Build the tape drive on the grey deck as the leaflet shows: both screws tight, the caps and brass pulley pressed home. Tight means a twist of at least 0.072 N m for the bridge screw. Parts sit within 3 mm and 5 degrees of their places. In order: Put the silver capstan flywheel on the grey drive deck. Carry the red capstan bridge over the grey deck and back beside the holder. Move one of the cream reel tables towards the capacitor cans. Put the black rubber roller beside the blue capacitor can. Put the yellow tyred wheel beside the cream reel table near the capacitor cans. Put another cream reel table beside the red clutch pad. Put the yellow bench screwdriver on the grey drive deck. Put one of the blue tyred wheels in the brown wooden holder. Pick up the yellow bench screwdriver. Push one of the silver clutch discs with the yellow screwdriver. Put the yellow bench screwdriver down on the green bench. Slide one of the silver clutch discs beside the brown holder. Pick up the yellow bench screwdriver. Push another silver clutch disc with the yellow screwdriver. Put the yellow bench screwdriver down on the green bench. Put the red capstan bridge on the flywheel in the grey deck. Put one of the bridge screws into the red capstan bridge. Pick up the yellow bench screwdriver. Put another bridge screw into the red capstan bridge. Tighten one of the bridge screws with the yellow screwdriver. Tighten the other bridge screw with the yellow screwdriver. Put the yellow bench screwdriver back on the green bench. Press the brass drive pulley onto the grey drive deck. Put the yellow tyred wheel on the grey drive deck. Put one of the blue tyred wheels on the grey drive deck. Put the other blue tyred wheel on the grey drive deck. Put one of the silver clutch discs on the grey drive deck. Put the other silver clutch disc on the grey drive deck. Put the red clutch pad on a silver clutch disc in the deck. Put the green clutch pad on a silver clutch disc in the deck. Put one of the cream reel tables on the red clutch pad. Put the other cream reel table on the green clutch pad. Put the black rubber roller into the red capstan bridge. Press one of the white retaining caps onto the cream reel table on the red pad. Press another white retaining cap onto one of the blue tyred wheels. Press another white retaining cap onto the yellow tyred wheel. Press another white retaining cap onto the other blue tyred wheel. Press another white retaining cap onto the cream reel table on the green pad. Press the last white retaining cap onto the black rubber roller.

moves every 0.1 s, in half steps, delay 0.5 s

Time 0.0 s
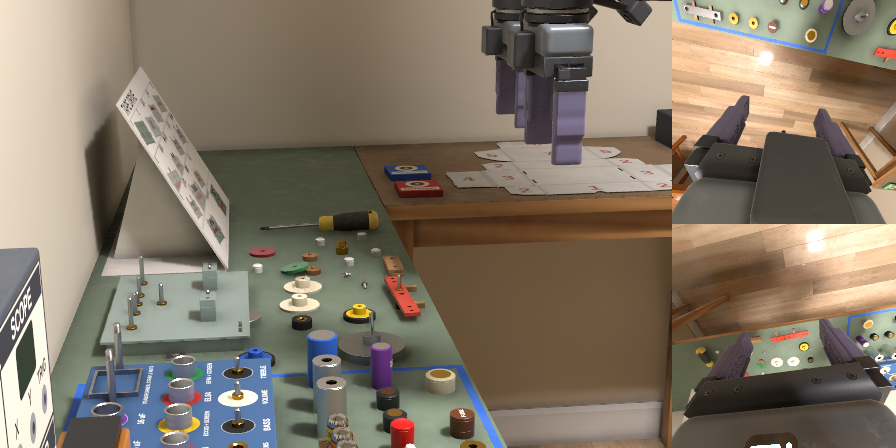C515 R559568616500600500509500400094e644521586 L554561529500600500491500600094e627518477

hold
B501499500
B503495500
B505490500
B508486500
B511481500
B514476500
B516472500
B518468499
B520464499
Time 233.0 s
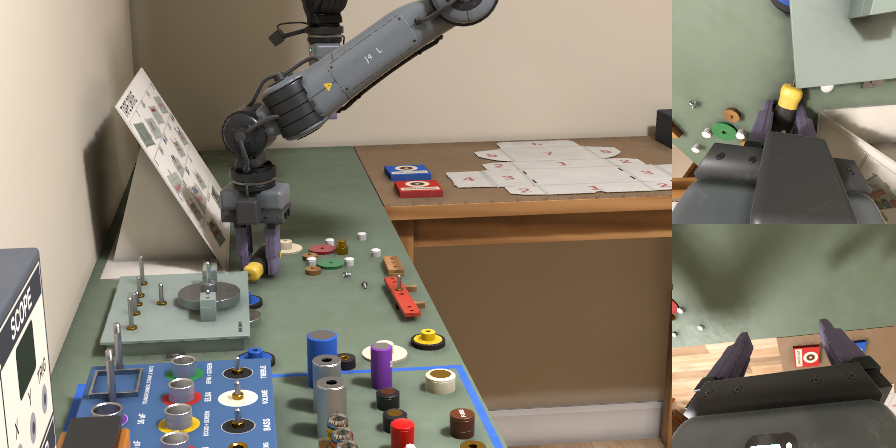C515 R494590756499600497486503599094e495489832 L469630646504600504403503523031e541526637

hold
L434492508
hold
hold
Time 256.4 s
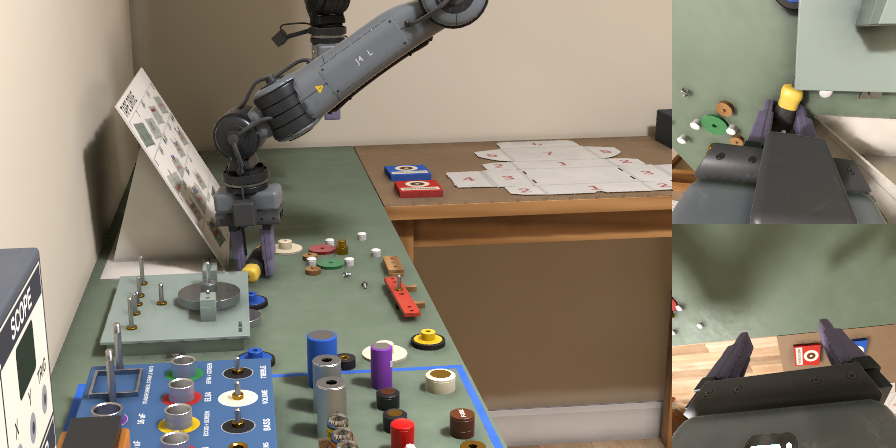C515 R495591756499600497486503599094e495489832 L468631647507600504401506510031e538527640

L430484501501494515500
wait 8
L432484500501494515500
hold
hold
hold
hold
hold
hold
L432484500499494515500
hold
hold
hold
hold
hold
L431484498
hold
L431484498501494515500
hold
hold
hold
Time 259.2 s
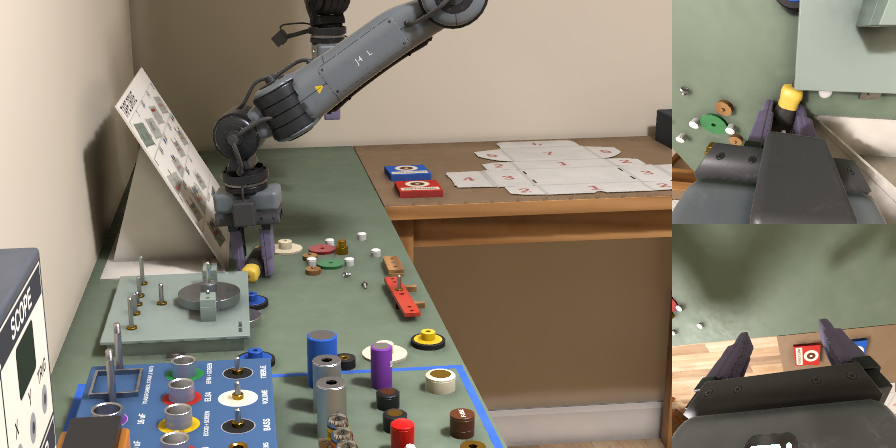C515 R495591756499600497486503599094e495489832 L468631647507600504401506509031e538527640

hold
hold
L431484498499494515500
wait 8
L431484498501494515500
hold
hold
hold
hold
hold
hold
hold
L429484499499494515500
hold
hold
hold
hold
hold
hold
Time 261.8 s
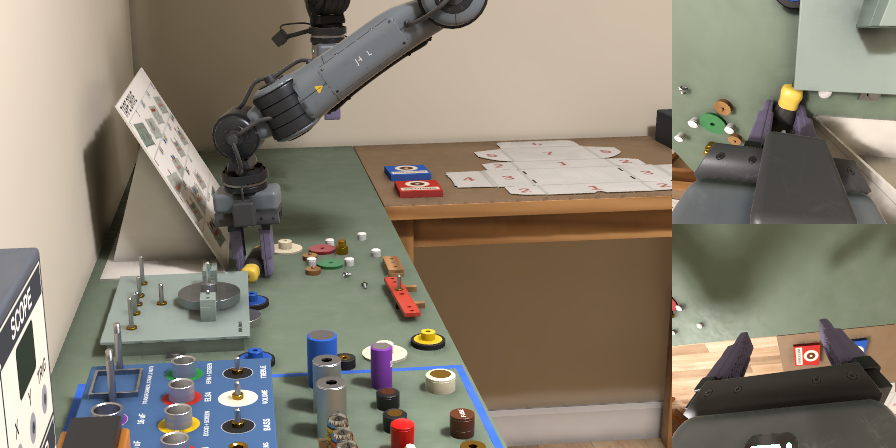C515 R495591756499600497486503599094e495489832 L467631647507600504401506508031e538527640

L429484499499494515500
hold
hold
hold
hold
L429484499501494515500
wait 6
L429484499499494515500
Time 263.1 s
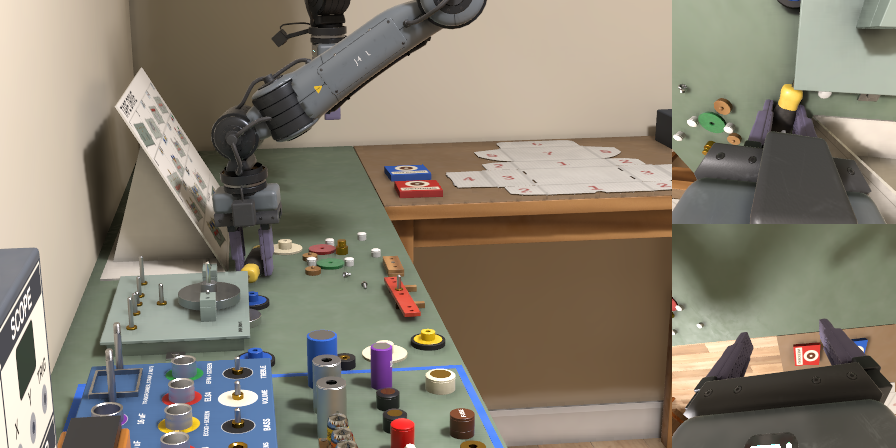C515 R495591756499600497486503599094e495489832 L467631647507600504400507507031e537527640

hold
hold
hold
L431484498
hold
L431484498499492515500
hold
hold
hold
hold
hold
hold
hold
hold
L431484498
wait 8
L431484498
hold
hold
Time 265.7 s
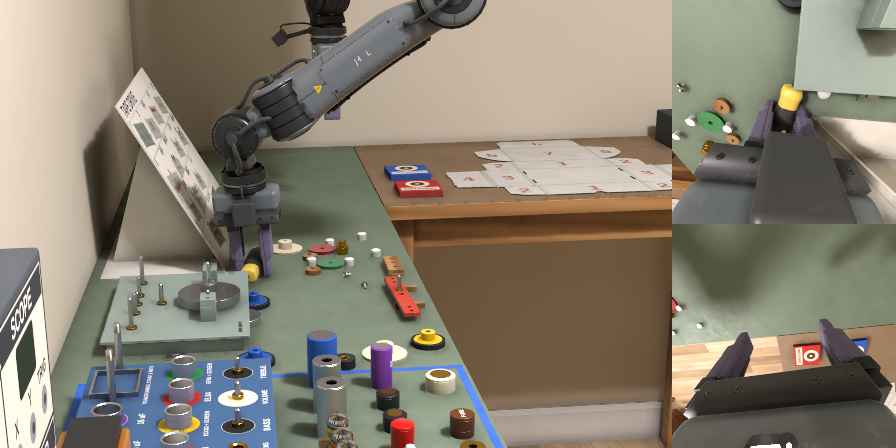C515 R495591756499600497486503599094e495489832 L467631647507600504400506506031e537527641

L431484498501492515500
hold
hold
hold
hold
L430484496
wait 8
L428484497
hold
hold
L428484497499494515500
hold
hold
hold
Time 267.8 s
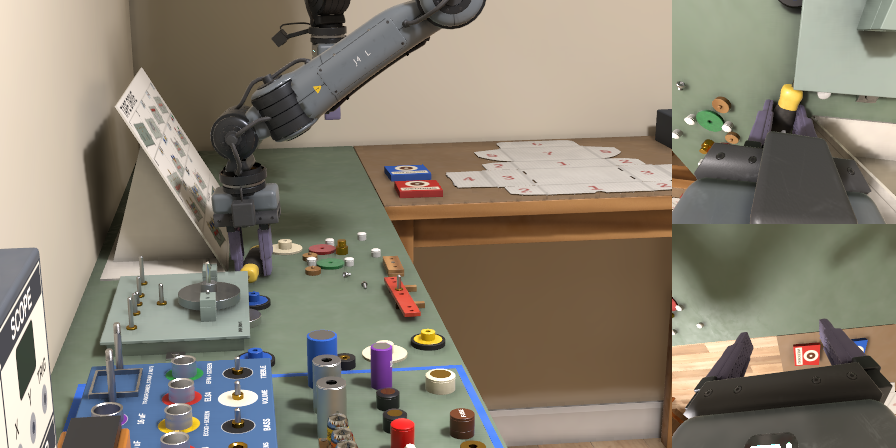C515 R495591756499600497486503599094e495489832 L467631647507600504400507505031e537527641

hold
L428484497499492515500
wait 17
L430484496
L430484496499492515500
hold
hold
hold
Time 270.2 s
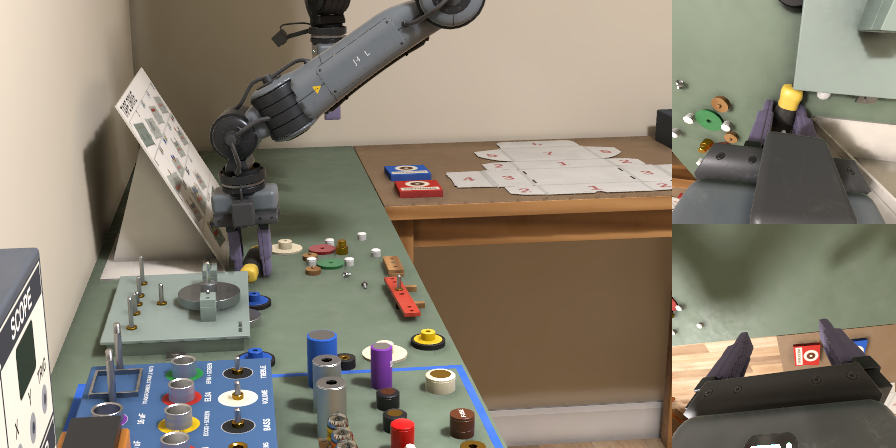C515 R495591756499600497486503599094e495489832 L467631647507600504400507504031e537527641

hold
hold
hold
hold
L430484496
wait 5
L430484496499494515500
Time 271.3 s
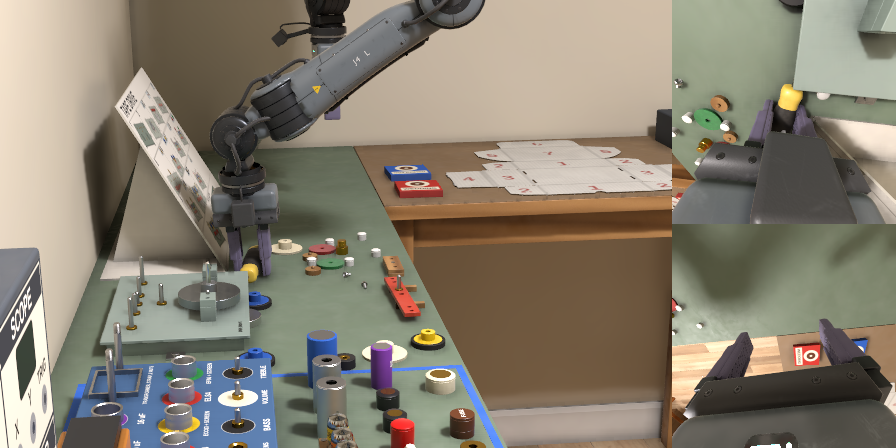C515 R495591756499600497486503599094e495489832 L466631647507600504400507502031e537527641

hold
hold
hold
hold
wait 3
